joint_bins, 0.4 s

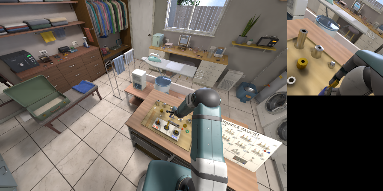R joints -9 52 108 -19 18, 617 111 125, 2 19 -98, 100 -10 0, 0, tips 15 36 124, 16 56 125, 7 44 65. Torso joints 847. Base. Camera 17 199 941, 66 22 -71, 32 -95 0

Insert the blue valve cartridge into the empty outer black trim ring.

142 104 191 88 128 0 128 128 128 128 128 128 128 128 127 128 128 128 128
